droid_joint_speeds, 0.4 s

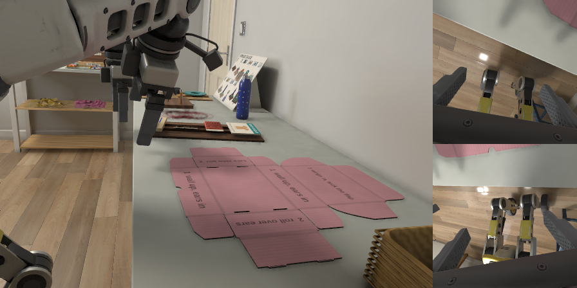R joints 91 66 -73 106 -61 96 -133, 384 -237 972, -12 42 -90, -6 -91 -41, 110. L joints 92 32 -82 109 -86 98 -102, 394 87 904, 0 0 -100, 0 -100 0, 110. Torso joints 310. Base. Camera 279 -776 1098, 40 87 -30, 91 -40 8

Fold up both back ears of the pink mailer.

[0.54, -0.32, -0.54, -0.07, -0.18, 0.05, 0.00, 0.00, -0.01, 0.00, -0.01, 0.00, -0.01, -0.01, 0.00, 0.00, 0.005, 0.000, 0.000, 0.000]
